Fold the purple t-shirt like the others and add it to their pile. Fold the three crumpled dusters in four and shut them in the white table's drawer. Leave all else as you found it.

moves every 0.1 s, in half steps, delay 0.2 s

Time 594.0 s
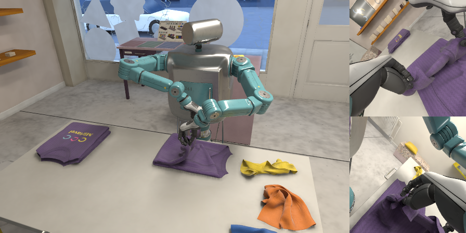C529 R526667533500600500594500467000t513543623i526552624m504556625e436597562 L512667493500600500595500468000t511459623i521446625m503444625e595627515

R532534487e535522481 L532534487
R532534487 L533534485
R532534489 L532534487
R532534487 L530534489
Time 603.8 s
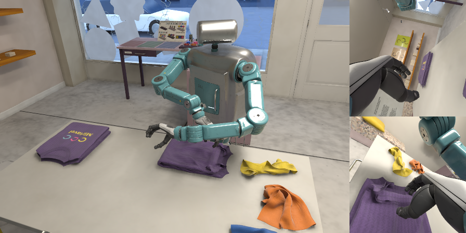C529 R539681514505600495564493424049t515515624i521579625m504579625e476631590 L468661493423564496550555433050t515485624i521421625m504420625e585640490

L498506432504440514500
L514528432506438500500e513534518
L526546435508440486500e511530518
L532560443515446474500e503528518
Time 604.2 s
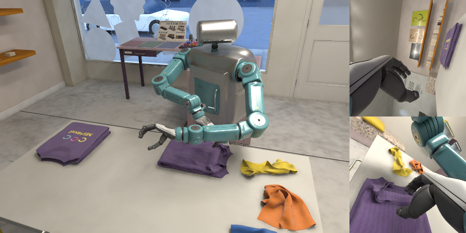C529 R539681514505600495564493424049t515515624i521579625m504579625e476631590 L464657478421548462561568460050t515485624i521421625m504420625e588648494

L533566461523454465500e491524518
L527562485529464461500e480518513
L516554509535476461500e470510511
L509544530537490461500e464506511
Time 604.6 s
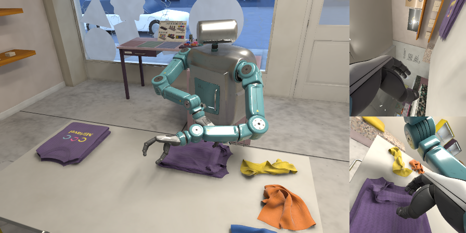C529 R539681514505600495564493424049t515515624i521579625m504579625e476631590 L471670467451568445583556496050t515485624i521421625m504420625e586653498

L506534548539500463500e464504509
L508528562537510465500e466502507
L510522568535516467500e470500507
L510512572531522471500e472498507
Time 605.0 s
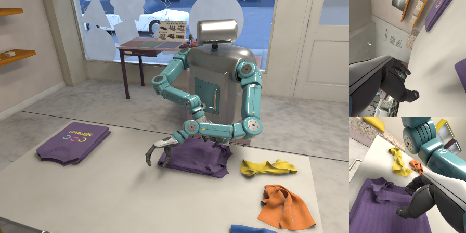C529 R539681514505600495564493424049t515515624i521579625m504579625e476632590 L475680475476591465595529512050t515485624i521421625m504420625e579654500

L512504570527524475500e474498507
L512500564525524479500e478500507
L510498554521522485500e482500505
L509496542516518489500e486498504
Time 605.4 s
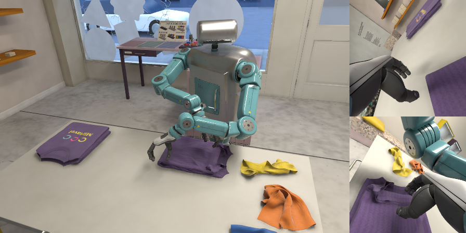C529 R539681514505600495564493424049t515515624i521579625m504579625e476631590 L477683489491599485600509502050t515485624i521421625m504420625e575654501

L507494532512514492500e490498504
L505494520508510494500e494500502
L504498508
L500500502
